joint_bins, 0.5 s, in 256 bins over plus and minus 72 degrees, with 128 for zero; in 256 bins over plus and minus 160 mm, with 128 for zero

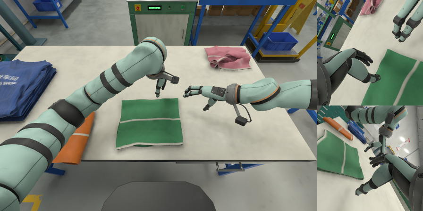R joints 92 83 -104 126 3 0 81, 453 -141 901, 18 34 -92, 44 81 39, 80, tips 13 -7 104, 18 86 105, 3 86 106. L joints 68 20 -41 98 86 -128 92, 507 -6 903, -21 8 -97, -92 31 23, 39, tips 13 -13 105, 18 -65 105, 3 -65 105. Torso joints 199. Base. Head 0 46. Camera 166 -1 1307, 56 0 -83, 0 -100 0

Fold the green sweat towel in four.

113 115 141 111 113 164 107 255 128 128 128 128 128 128 128 128 128 143 111 123 79 134 139 103 124 128 128 128 128 128 128 128 128 128 128 128 128 128 128 128
